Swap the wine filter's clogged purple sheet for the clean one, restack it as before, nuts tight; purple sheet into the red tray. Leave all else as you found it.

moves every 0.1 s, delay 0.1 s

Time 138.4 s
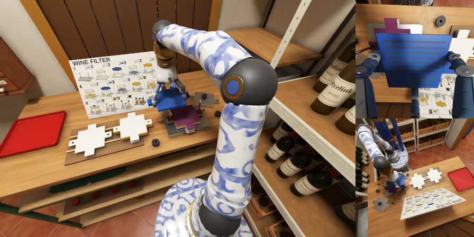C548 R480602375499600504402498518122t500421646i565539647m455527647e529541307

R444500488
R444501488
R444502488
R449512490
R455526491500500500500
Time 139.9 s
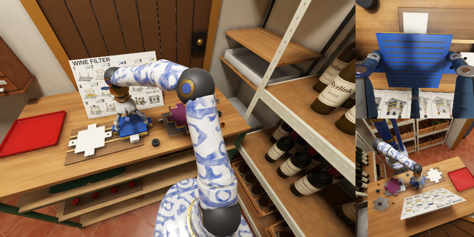C548 R440635366499600503402498519127t500418645i567540647m453528647e509554323

Rt500498500i501501501m498501500
Rt500497500i503502500m496503500
Rt500495500i508504497m486507500
Rt500492497i513506493m477512500
R500497500t500491494i514507490m474514495
R500490500t500495496i509504493
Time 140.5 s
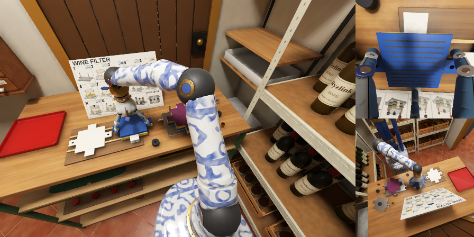C548 R440634366499600503402498518142t500409643i579546642m432540647e509554323

R500479500t500503501i501500499m494503498
R501468500t500500499i503501498m494503497
R504459501i502501498m495502497
R511454503499501499500i502501498
R521455505498501499500i499500501
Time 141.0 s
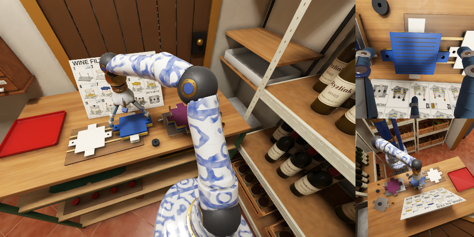C548 R442617367499600503402498519142t500408640i584548637m421546641e510551319

R533463507i498499502
R544475510498500500500i497498503
R551488511
R553497512e529491491
R553499512499500499500
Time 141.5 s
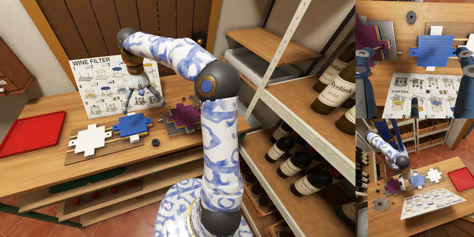C548 R464606371499600501402499519142t500407640i581547640m420546641e522545313

R554499512498501499500
R554500512498501499500
R554500511498501499500
R553500511
R550500511499500499500
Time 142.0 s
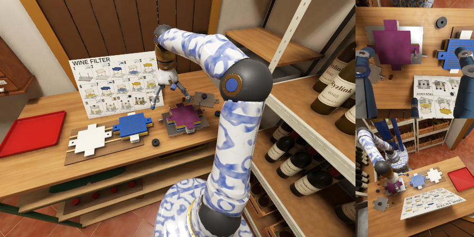C548 R492606378499600498402500520142t500407640i581546640m420546641e533542308

R541500509499500499500
R528500507
R514500503
hold
hold
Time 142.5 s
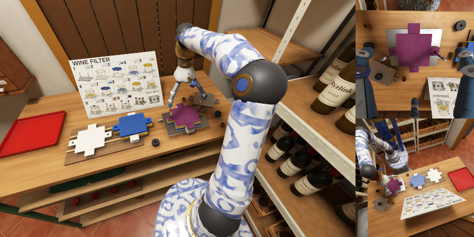C548 R505606381500600497402501520142t500407640i581546640m420546641e537542308

hold
R500512500
R500524500
R499535500e507504506
R499539500
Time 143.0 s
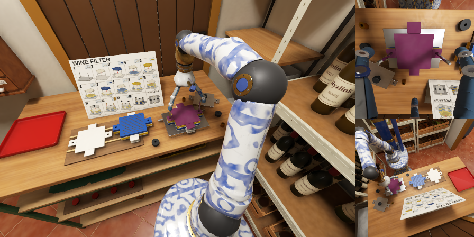C548 R505615381500600497402501520142t500407640i581546640m420546641e538543309

R499541500
R500539500
R500530500
R501520500t500502502i496498503m504498503
R500510499t500507505i491495506m509495506
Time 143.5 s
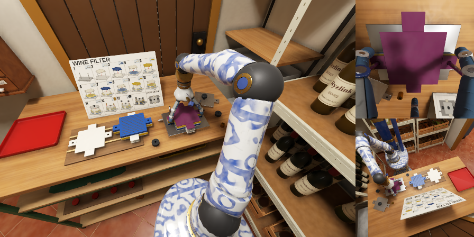C548 R505632381500600497402501520142t500407640i580546641m420546641e540546313

Rt500511507i488493506m512493506
R500500500t500512505i488493504m512493504
Rt500510503i490494502m510494502
Rt500503500i498499501m502499501
Rt500499499i495499502m507496503
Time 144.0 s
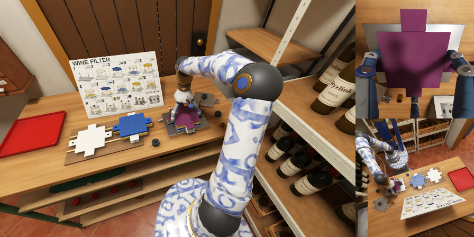C548 R505633381500600497402501520142t500418646i569538646m430540645e540546314

Rt500502501i490496504m513492505
Rt500505502i486494504m516490505
R500498500i487494504m514492505
R500491500
R500481500
R500471500i488496503
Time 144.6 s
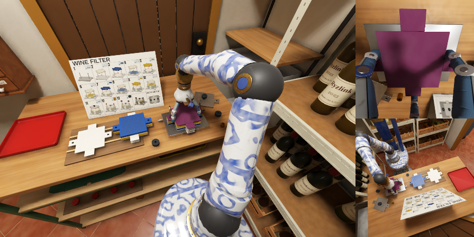C548 R505631381500600497402501520142t500417645i567536648m431539647e540546313

R500466500
R500463500
R500463500
R499463500500499500500
R494464499500497500500
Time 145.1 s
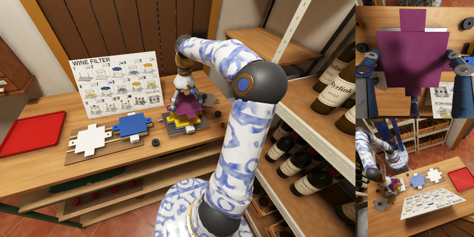C548 R504611381500600497402501520142t500417645i567536648m431539647e538543308

R478472496500494500500
R460482492500490500500
R449491490500488500500e486504510
R446497489501487500500e485506512
R446500489501487500500
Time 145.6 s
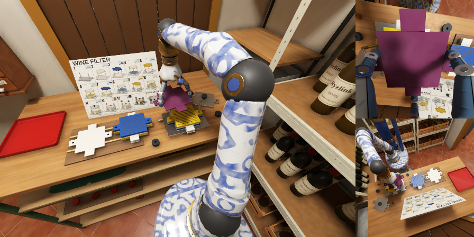C548 R485602377501600498400501503142t500417645i567536648m431539647e531544311

R445500489501487501500
R445500489500488501500
R445500489500488501500
R445501489501488501500
R448500489501488501500i488497503
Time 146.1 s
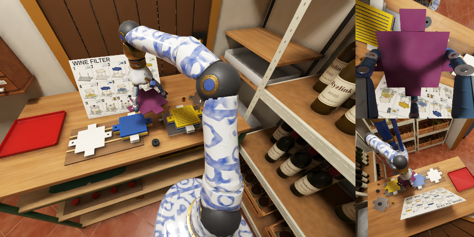C548 R456602371501600499402500480142t500417645i567536648m431539647e517549318

R456500491501489501500
R466500493501492501500
R481500496500496500500
hold
R499500500500499501500
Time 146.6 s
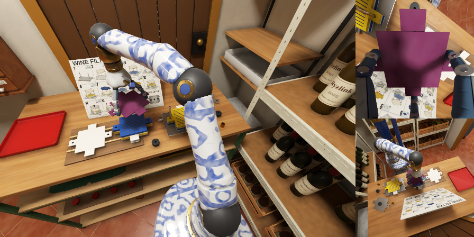C548 R442603367501600500405501469142t500417645i567537648m431539647e507554321

R501499500
hold
hold
B500503500
B500508500
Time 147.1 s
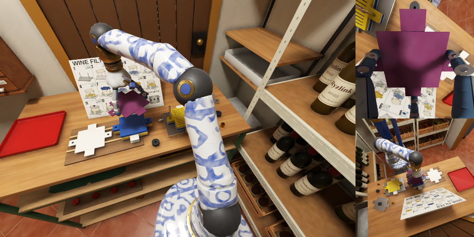C548 R442602367500600500405500468142t500417645i567537648m431539647e507553321

B501514500
B501520500
Rt499506502i489498503 B501526500
B501531500
B502536500
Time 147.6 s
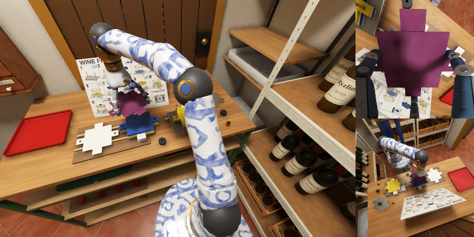C548 R442602368500600500405500468142t500417646i567537648m431539647e507553321

B502541500
B502545499
B502548499
B502551500
B502555500
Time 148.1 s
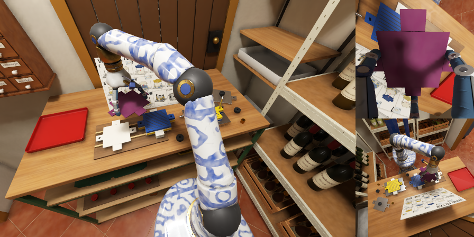C548 R442602367500600500405500468142t500417646i567537648m430539647e507553321

B502557500
Rt499506502m514494504 B502558500
B503559500
B503560500
B503559500
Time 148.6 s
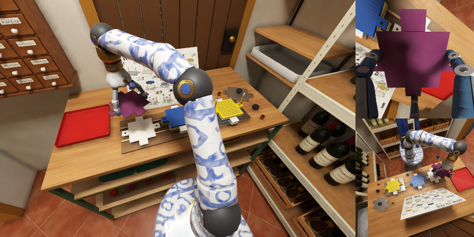C548 R442602367500600500405500468142t500417646i567537648m431539647e507553321

B502559499
B502556499
Rt499506502m514493504 B502554500
B502552500
B502549500
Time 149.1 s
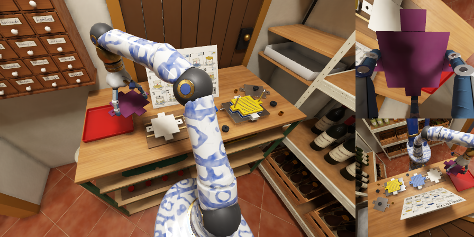C548 R442602368500600500405500468142t500418646i567537648m431539647e507553321

Rt499506502 B502545500
Rt499506502 B502541500
Rt499506502 B502536500
Rt499506502 B501531500
Rt499506502 B501525500
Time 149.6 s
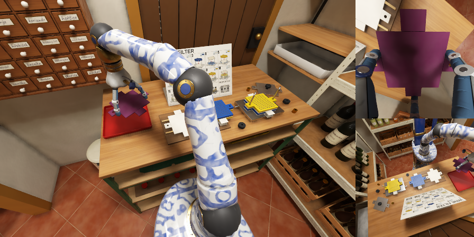C548 R442602367500600500405500468142t500418646i567537648m431539647e507553321

Rt499506502 B501521499
Rt499506502 B501515500
Rt499506502 B500508500
Rt499506502
Rt499506502
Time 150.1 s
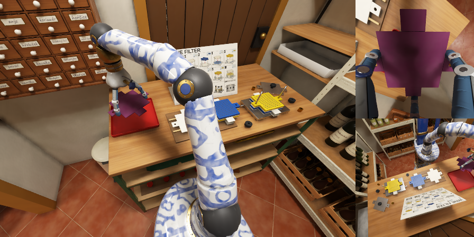C548 R442602368500600500405500468142t500418646i567537648m431539647e507553321

Rt499506502
Rt499506502
Rt499506502
Rt499506502
Rt499506502
Rt499506502
Rt499506502
Rt499506502i489498502
R500500500t499506502
R497505506t498506502
R494511514t498506502
R490520523t498506502
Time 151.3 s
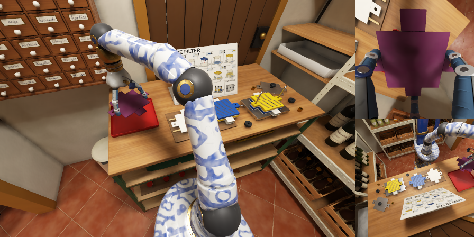C548 R441604369500600500405500468142t500418646i567537647m431539647e505556323

R488526529t498506502
R486531530t498506502
R487535529t498506502
R489537524t498506502
R491540520t498506502
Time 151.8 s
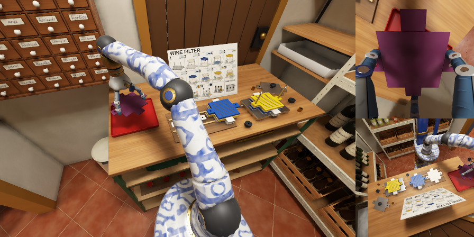C548 R435619383500600499405500468142t500418646i567537647m431539647e494571332

R494536512t498506502
R498528505501500500500t498506502
R500515501t498506502
R500506500t498506502
R500501500t498506502
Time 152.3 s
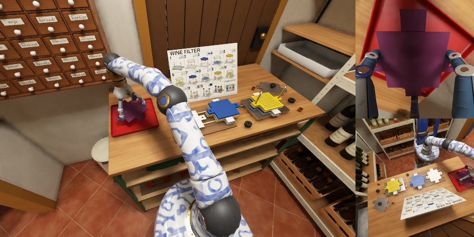C548 R432633388500600500405500468142t500418646i567537647m431539647e493575334

Rt498506502
Rt498506502
Rt498506502
R500502499t498506502
R501510496t498506502
R501517495t498506502
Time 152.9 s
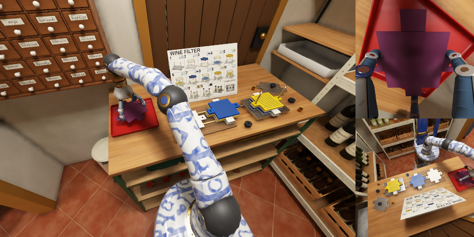C548 R432634387500600500405500468142t500418646i567537647m431539647e494575334

R501519497t498506502
R501518499t498506502
R500513499t498506502
R500508500t499504502i494499502m508496503
R500504500t500501500i499500500m501499500
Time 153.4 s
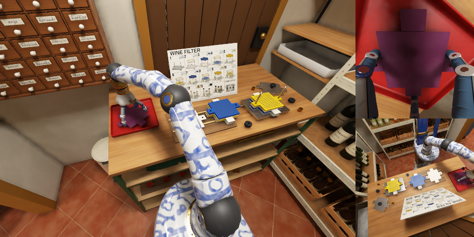C548 R433643386500600500405500468142t500418646i567537647m431539647e496575335

Rt500499500i501500500m499500500
Rt500498500i501501500m499501500
Rt500498499i502501500m499501500
R500500500t500497499i502502500m499501500
Rt500495497i506504497m495503497
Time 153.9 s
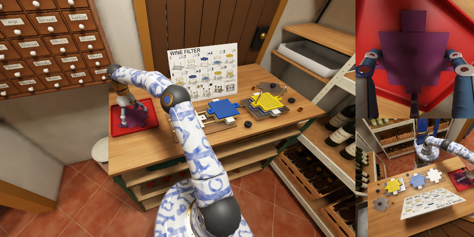C548 R433644386500600500405500468142t500415645i570538647m428541646e496575336

Rt500496498i506504497
Rt500498499i505504497
Rm499501499
Rt500501500
R500498500
R500491500
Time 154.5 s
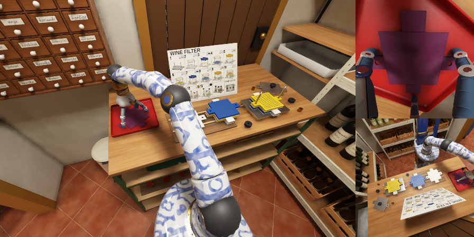C548 R433644386500600500405500468142t500412643i576543644m424543643e496575335

R501482499t500498499i502501499m498501499e502497499
R509474498500502500500t500495497i504503497m496503497
R520472498500505500500m496503497
R535477497500507499500
R547485495499509499500
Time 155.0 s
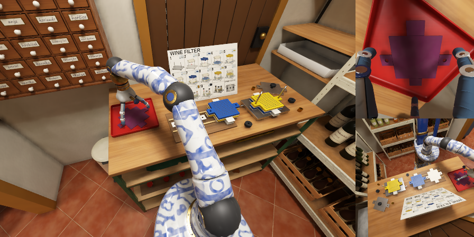C548 R438633386500600500404500472142t500408641i579546641m421546641e503568333

R553491495499510499500
R555494494499510500500
R555496494499510500500
R555497494498511499500
R554498495498511499500e532484483
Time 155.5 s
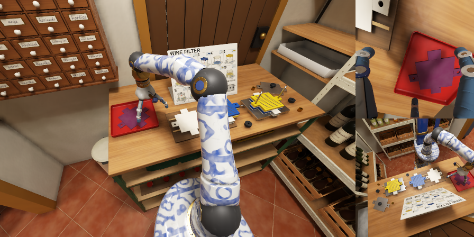C548 R465629383500600500401500490142t500407640i580546641m420546640e523554325

R554498495499510499500e530485482
R555498494499510499500
R554499494499510499500
R554500494498510499500
R553500494498510499500
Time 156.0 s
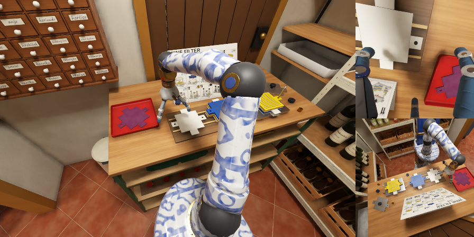C548 R494629380501600498400501509142t500407640i580546641m420546640e537546314

R544499495499508499500
R533499497500506500500
R518500499500504500500
R507500499
R501500500499500499500
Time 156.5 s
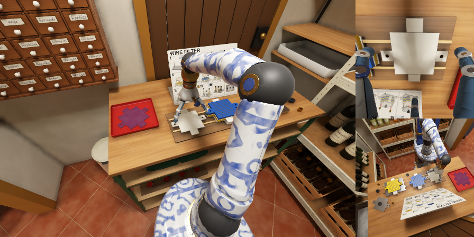C548 R511629378500600497402501520142t500407640i580546641m420546640e541543308

R500500500
hold
R499501500t500503502i498499502m502498502
R498509499501500501500t500505503i495497503m504497503
R498518499502500502500t500503502i498499502m502499502
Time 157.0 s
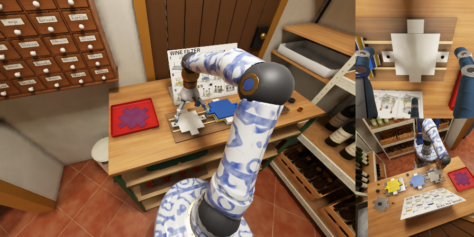C548 R511629378501600497402502520142t500408641i579546641m421546641e542544309

R498524499502500502500
R499526499
R499522500
R500515500t500501501i494496503m505497503e505505506
R500507500t500507504i489494504m510494504
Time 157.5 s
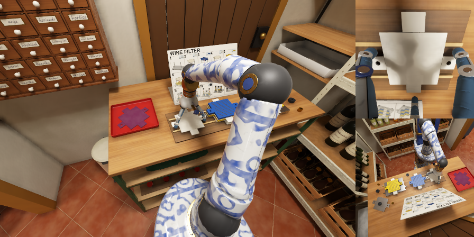C548 R510641378499600498402499520142t500411642i578545643m422545643e543546312

R501503500t500511504i486492503m513492503
Rt500511503i491495502m510494502
Rt500508501i500500501m501499501
Rt500497499i495498502m506497503
Rt500498500i489494503m512492504
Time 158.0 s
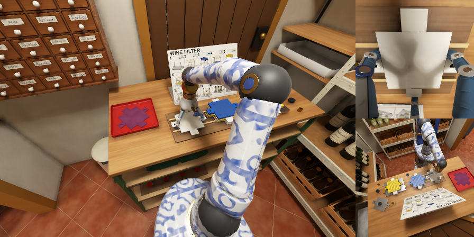C548 R510642378499600498402499520142t500420646i569540646m429541645e544546313

Rt500502501i483491504m518489505
Rt500506502
R500498500i486495503m516493504
R500492500
R500484500
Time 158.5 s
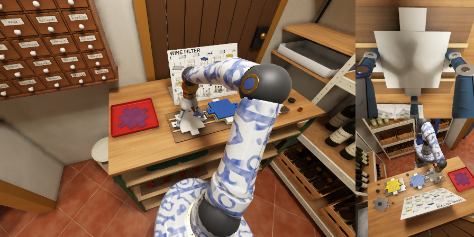C548 R510642378499600498402499520142t500417645i567536647m431538646e543546312

R500474500i486495503
R499468500
R497464501
R493462502
R489458504
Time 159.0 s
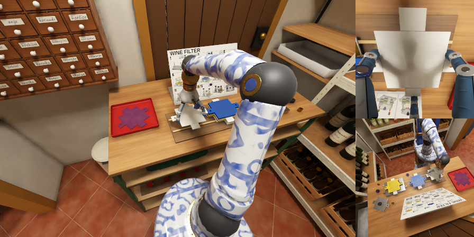C548 R510627378499600499402499520142t500417645i567536647m431538646e541542307

R487455505
R488461504
R491471503
R495484502
hold
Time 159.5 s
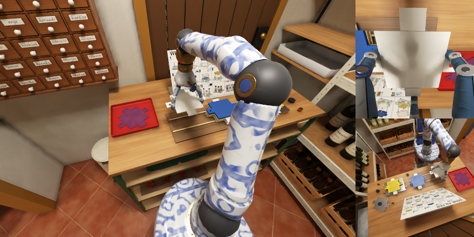C548 R504609380499600499402499520142t500417645i567536647m431538646e538542307

hold
hold
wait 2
B500499500
B500494500
B500488500
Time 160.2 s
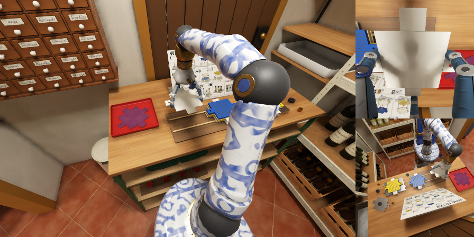C548 R504607380499600499402499520142t500417645i567536647m431538646e538542307

B499481500
B499475500
B499469500
B499463500
Ri485496503 B498458500
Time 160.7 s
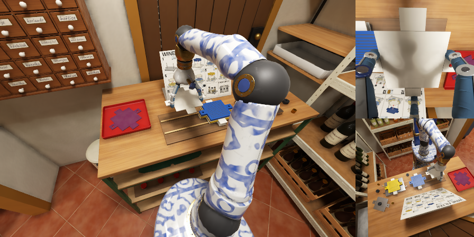C548 R504607380499600499402499520142t500417645i567536647m431538646e538542307

B498454500
B498449500
B498445500
B498442500
B498441500
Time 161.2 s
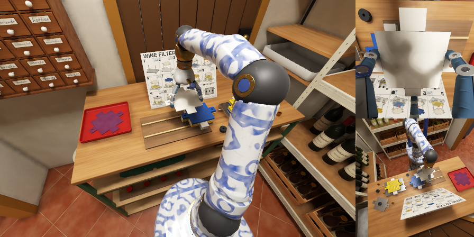C548 R504607380499600498402499520142t500417645i567536647m431538646e537542307

B498438500
B497438500
B497437500
B497438500
B498438500
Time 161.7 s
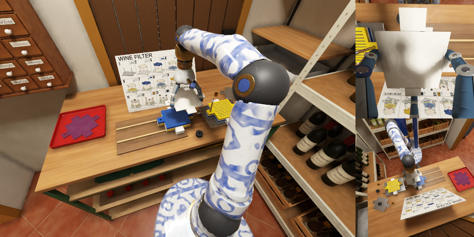C548 R504607380499600499402499520142t500417645i567536647m431538646e538542307

B498440500
B498443500
B498446500
B498450500
B498454500
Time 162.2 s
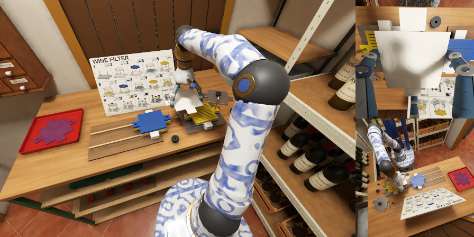C548 R504607380499600498402499520142t500417645i567536647m431538646e537542307

B498459500
B499464500
B499470500
B499476500
B499483500
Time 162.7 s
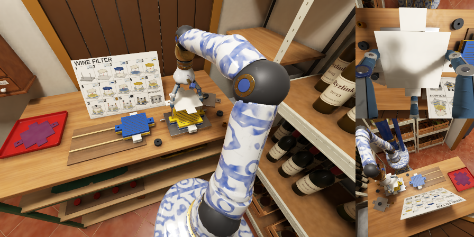C548 R504607380499600498402499520142t500417645i567536647m431538646e537542307

B500489500
hold
hold
hold
hold
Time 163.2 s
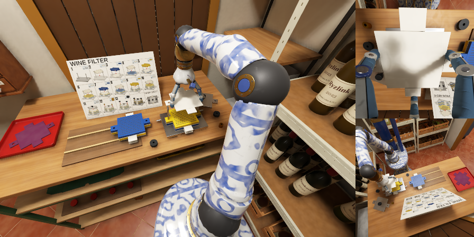C548 R504607380499600499402499520142t500417645i567536647m431538646e538542307

hold
R496505498
R494509497
R495507498500499500500
hold
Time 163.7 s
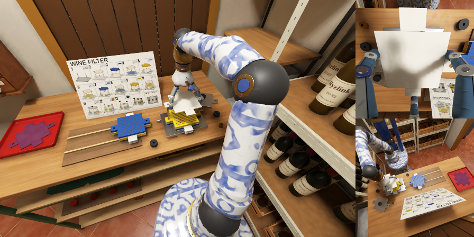C548 R502610380499600498402499519142t500417645i567536647m431538646e537542307

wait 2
R500501500
R500503500501500500500
R500505501
R500505501
R500506500
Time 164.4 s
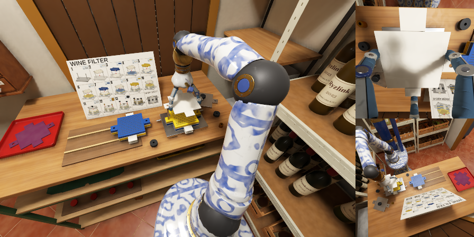C548 R502612380499600499402499519142t500417645i567536647m431538646e537542307

R500506499
R500505500
R500505501
R500505500i486497503m517494504
R500505499
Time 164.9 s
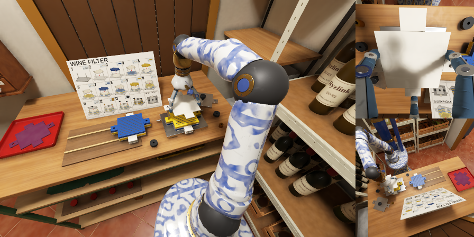C548 R502615380499600499402499519142t500417645i567536647m431538646e537542307

R500505500
R500505500
R500504500
hold
hold
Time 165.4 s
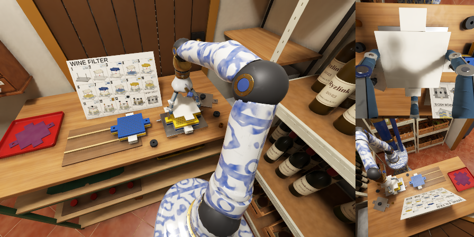C548 R502617380499600499402499519142t500417645i567536647m431539646e538542308

hold
R500512500
R500525500
R500533500499500500500
R500533500
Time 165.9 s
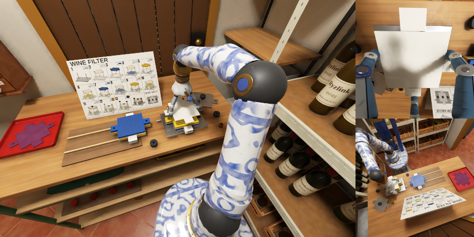C548 R502626380499600499402499519142t500417645i567536647m431539646e538544310

R500525500
R500516499t500505502i489497503m512495504
R500507499t500502501i496499501m504498502
R500503500t500499500i501500500m499500500
Rt500499500i501501500m499501500
